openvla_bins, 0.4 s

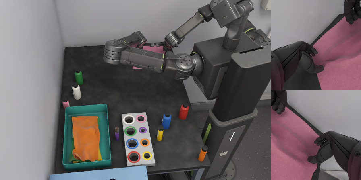R 184 -230 1691, -2 67 74, -2 -74 67, 49, tips 13 8 105, 18 70 105, 3 70 105, -11 70 102, -23 72 91. L 24 -230 1684, -3 67 74, 2 74 -67, 44, tips 13 -11 104, 18 -67 105, 3 -67 105, -11 -68 102, -23 -70 91. Base. Camera 1107, 3 -68 -73

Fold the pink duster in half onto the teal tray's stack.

129 134 132 128 127 128 154 128 128 128 128 128 128 128 128 128 128 128 128 128 128 128 128 132 135 128 128 128 139 128 128 128 128 128 128 128 128 128 128 128 128 128 128 128 128 128 128
